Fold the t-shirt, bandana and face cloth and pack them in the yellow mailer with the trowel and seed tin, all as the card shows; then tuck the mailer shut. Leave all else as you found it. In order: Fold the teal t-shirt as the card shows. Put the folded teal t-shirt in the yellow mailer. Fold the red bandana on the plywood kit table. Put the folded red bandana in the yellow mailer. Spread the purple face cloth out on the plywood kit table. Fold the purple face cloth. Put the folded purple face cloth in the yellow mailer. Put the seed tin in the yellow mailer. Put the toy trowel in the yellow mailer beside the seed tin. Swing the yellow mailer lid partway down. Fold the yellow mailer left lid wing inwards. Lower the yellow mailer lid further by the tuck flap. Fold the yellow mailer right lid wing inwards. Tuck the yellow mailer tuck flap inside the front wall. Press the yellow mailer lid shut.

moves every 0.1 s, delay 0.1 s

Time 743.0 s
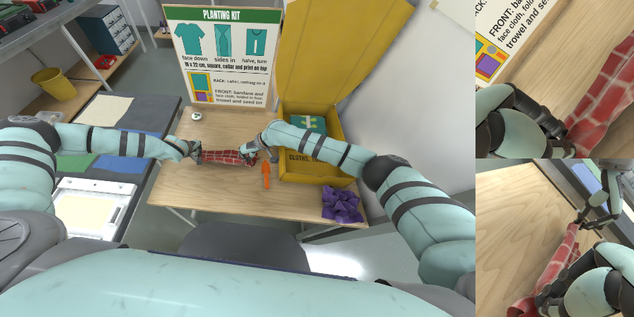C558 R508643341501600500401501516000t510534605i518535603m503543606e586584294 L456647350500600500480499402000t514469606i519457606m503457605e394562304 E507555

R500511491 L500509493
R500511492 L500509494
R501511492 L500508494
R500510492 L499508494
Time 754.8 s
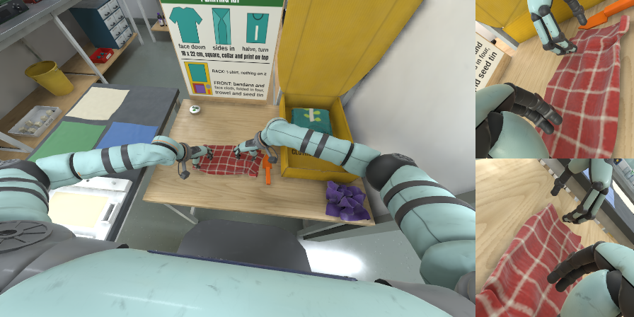C559 R507642338500600500402500522045t513511605i518568605m504568605e587584292 L465640333500600500430501428044t513489604i518432605m503432606e384577286 E507555

R492498511500503500500 L513499498500516500500
R491499510 L514500498500516500500
R490500510501502500500 L515501498500516500500
R490501510501502500500 L515501498500515500500
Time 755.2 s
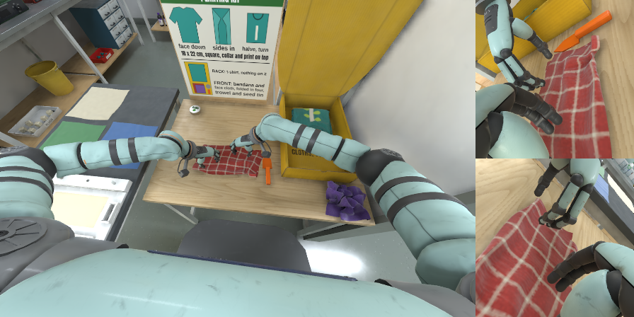C559 R502641344500600499403501526045t513511605i518568605m504568605e582583295 L472641332500600500413500451044t513489604i518432605m503432606e387574292 E507555

R491502509500502500500 L515502498500514500500
R490502508500502500500 L514503498500514500500
R490503508501502500500 L513504498500513500500
R491504508501502500500 L514504498500512500500
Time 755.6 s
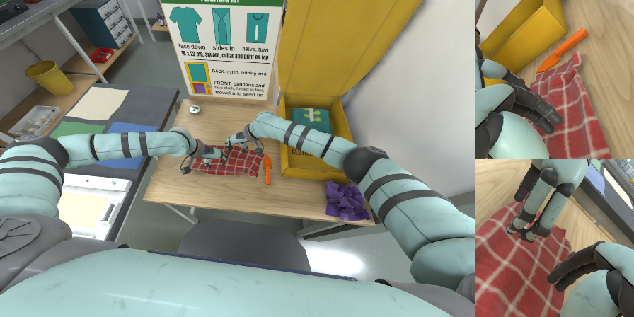C559 R498643349500600499404501529045t513511605i518568605m504568605e575583297 L478643332500600500404500472044t513489604i518432605m503432606e393572298 E507555

R491504507 L513504498500511500500
R491504505500502500500 L512505499500510500500
R492504504 L511505499500509500500
R494503504501501500500 L509504498500508500500e512501508
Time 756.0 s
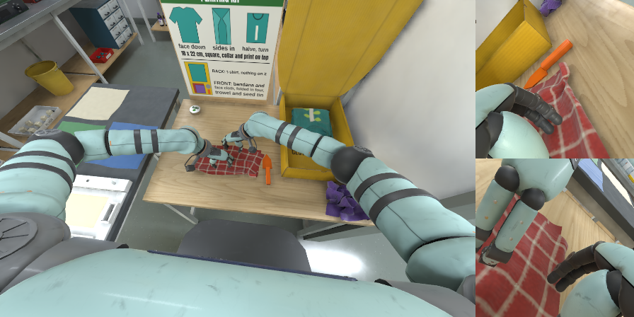C559 R494645352501600499405501531045t513511605i518568605m504568605e568584298 L483645332500600500401500486044t513489604i518432605m503432606e398573302 E507555

R495503503 L508503498500507500500
R496502502 L507502499500506500500
R498500501500501500500
hold
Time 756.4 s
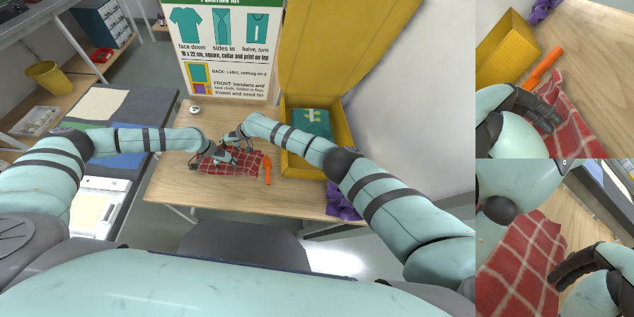C559 R491648354501600500405501532045t513511605i518568605m504568605e563584298 L486648332500600500400500498044t513489604i518432605m503432606e403574305 E507555

hold
hold
R501501497 L501501499
R501504497 L501504499
R501505497 L501506499
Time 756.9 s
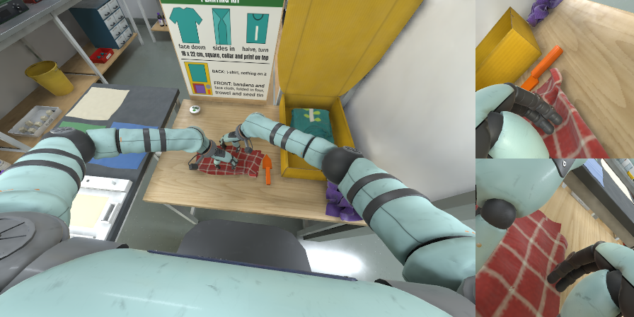C559 R491649354501600500405501533045t513511605i518568605m504568605e562585298 L486649332501600500400501498044t513489604i518432605m503432606e403575305 E507555

R501506497 L501506499
R501506498 L501505498
R501504498 L501504499
L501502499
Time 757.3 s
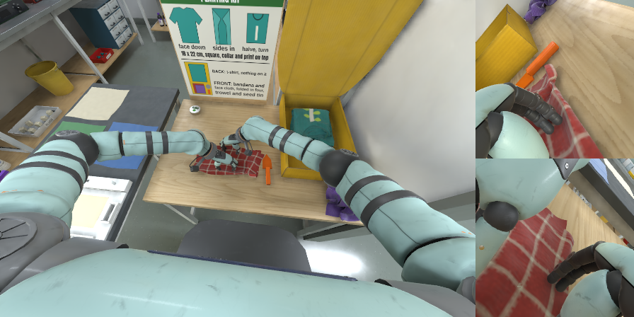C559 R491652353501600500405501533045t513511605i518568605m504568605e561586297 L487652332501600500400501498044t513489604i518432605m503432606e404577305 E507555

R501499499
hold
hold
hold
R500499499 L500500499
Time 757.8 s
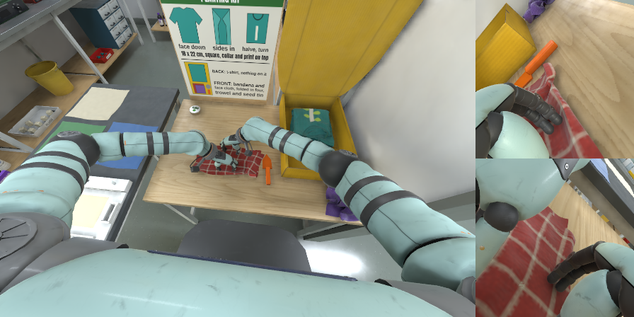C559 R491652353501600500405501533045t513511605i518568605m504568605e561586296 L487652332501600500400501498044t513489604i518432605m503432606e404577305 E507555

R500500499 L500501499
R501501498 L501501499
R501501498 L501501499
R501501499
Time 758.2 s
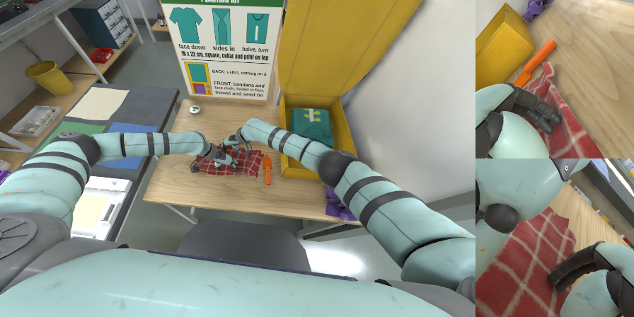C559 R491653353500600500405501533045t513511605i517568605m504568605e560587296 L487653332501600500400501498044t513489604i518432605m503433605e404578305 E507555

R501501499 Lm501499500
Rm499500501 L501501499
hold
Ri501500500 L500501499m500499500
hold
Lt500499501
hold
Rt500503499i500497500m500498500 Lt500497500i500503500m500502500
Rt500505500i500495500m500495500 Lt500495500i500505500m500505500
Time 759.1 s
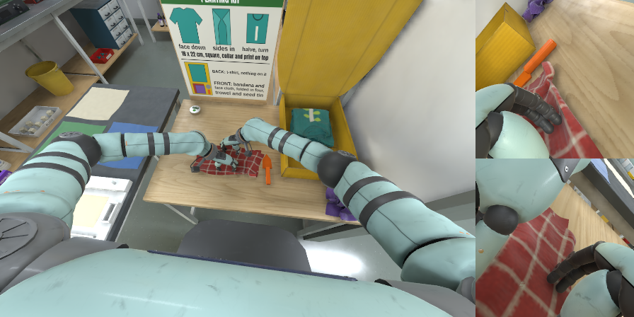C559 R491653354500600500405500533044t513511605i518567605m503567605e560587297 L487653332500600500400500498044t513489605i518432605m504432605e405578305 E507555

R502502499t500505500 Li500505500
Rt500504500i500495500m500495500 Lt500495500i500505500m500505500
Rt500504500i500495500m500496500 Lt500495500i500505500m500504500
R502501499t500504500i500495500m500496500 Li500505500m500504500
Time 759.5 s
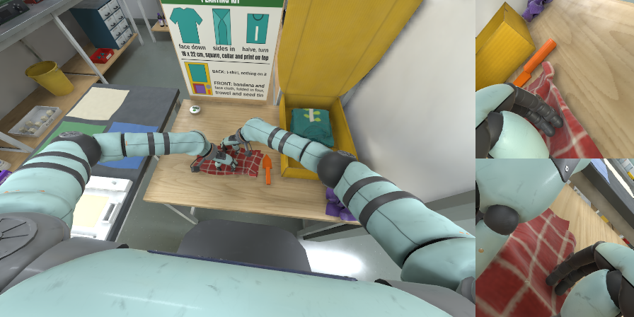C559 R491653354500600500405500533036t513515604i518563605m503563605e560587297 L487653332500600500400500498037t513487605i518437605m504437605e405578305 E507555

Rt500504500i500495500m500496500 Lt500495500i500505500m500504500
Rt500504500i500495500m500496500 Lt500495500i500506500m500504500
R502502499t500504500i500495500m500496500 Lt500494500i500506500m500504501
Rt500504500i500495500m500496500 Lt500494500i500506500m500504501
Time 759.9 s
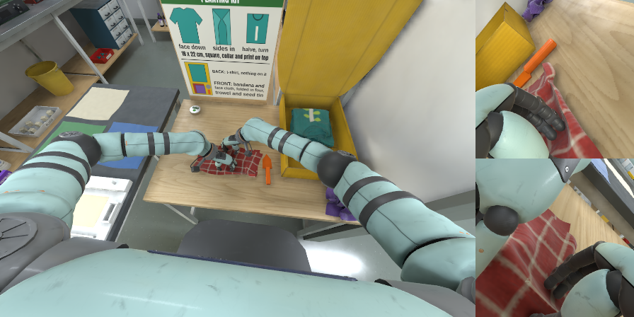C559 R491653354500600500405500533027t513519605i518559605m503558605e560587297 L487653332500600500400500498031t513486605i518442606m504442605e405578305 E507555

Rt500505500i500495500m500496500 Lt500493500i500507500m500505500
R502501499t500505500i500495500m500496500 L501501499t500493499i500507499m500506499
Rt500505500i500495500m500496500 Lt500497499i500507499m500506499
Rt500505500i500495500m500496500 Li500507500m500505500
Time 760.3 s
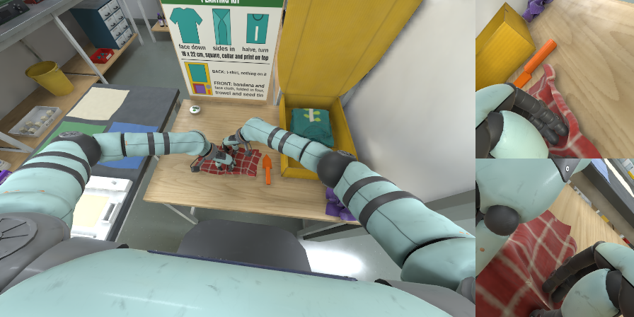C559 R491653354500600500405500533020t513522605i518554605m503554605e560587297 L487653332500600500400500498023t512483605i518448606m504447606e405578305 E507555

Rt500505500i500495500m500496500 Li500505500m500504500
Rt499506500i500494500m500496501 Li500507499m500505500
R502502499t499506499i500494499m500495500 Li500507498m500505500
Rt499507499i500493499m500495500 Lm500505500
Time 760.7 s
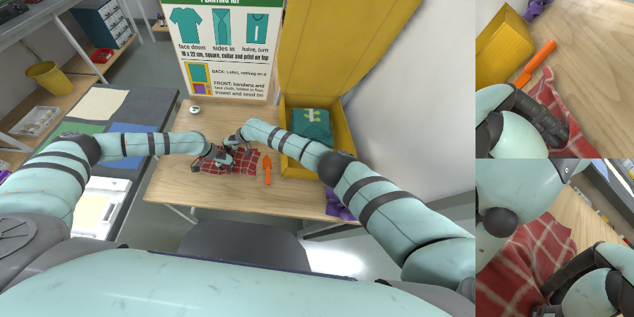C559 R491653353500600500405500533010t513527605i518550606m503549605e560587297 L487653332501600500400501498015t512481604i518454606m504453605e405578305 E507555

Rt500504499i500493499m500495500 L499502499i500505499m500505500
R502501499t500502499m500495500 Lm500505499
Ri500494498m500494499 Lt501497500i499500500m500502500
Rt499503499 L500501498t501492499i499501499m500502499
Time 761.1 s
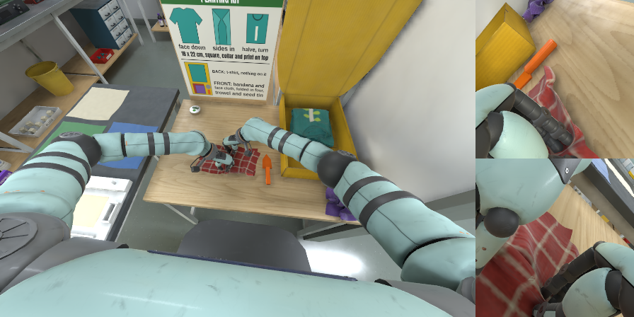C559 R491653354500600500405500533003t513528605i518544606m503544606e560587297 L487653332501600500400501498010t512481604i518460605m504458606e405578305 E507555

Rt500508498i499497499m500499499 Lt502488498i499504498m500503498
Rt500512497i498495498m501499499 L500502499t502488498i500505498m500504498
Rt500514496i498493497m501498498
Lt501492498
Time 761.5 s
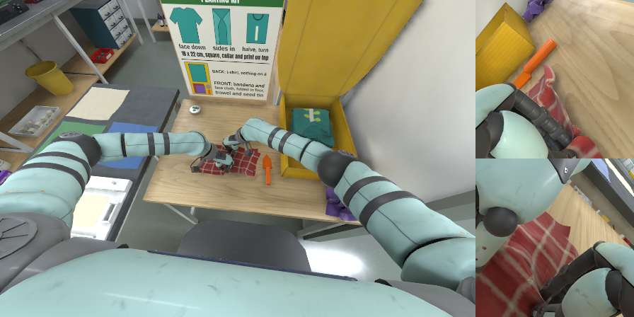C559 R491653353501600500405501533002t513528605i518542605m503542605e560587297 L487653332501600500400501498002t512475604i518461604m503460605e405578305 E507555

Lt501491498i499505498m500504499
hold
hold
Lt502491498i499506498m501504499
hold
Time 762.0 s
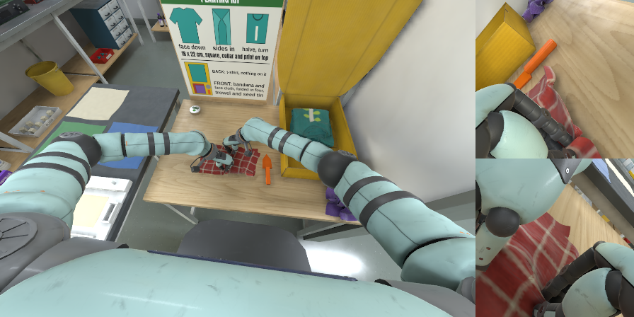C559 R491653353501600500405501533001t513529605i517542605m504542605e560587297 L487653332501600500400501498001t512475604i518462604m503461605e405578305 E507555

Lt502490498i499506497m501504498
Lt502489498m500504498
hold
hold
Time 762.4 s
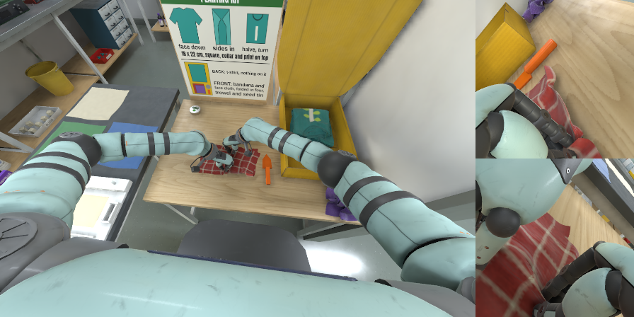C559 R491653353501600500405501533001t513529605i517542605m504542605e560587297 L487653332501600500400501498000t512475604i518462604m503461605e405578305 E507555

Lt502489497
R501501500
Lt502489497
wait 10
R501497499 L500498498
R501493499 L500493498
